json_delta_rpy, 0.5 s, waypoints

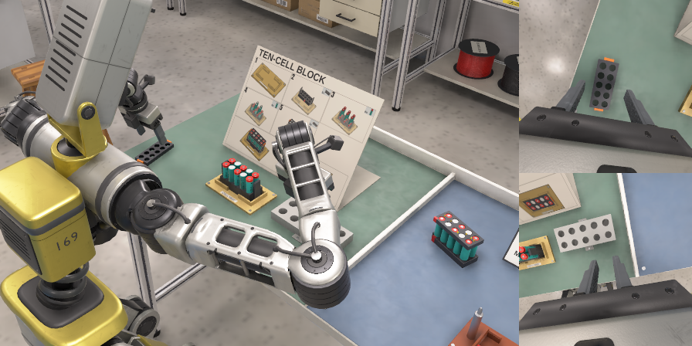R 374 -301 173, 30 -1 -95, -4 -100 0, 27. L 399 281 67, 30 4 -95, 13 -99 0, 71. Base. Camera -387 -854 996, 58 53 -62, 68 -74 0

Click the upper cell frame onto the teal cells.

{"left": {"position": {"x": -0.7, "y": 1.1, "z": -28.3}, "rotation": {"roll": 0.0, "pitch": 0.0, "yaw": 0.5}, "grip": 0.55}, "base": {"forward": -0.1, "left": 0.1, "turn_left": 0.0}}
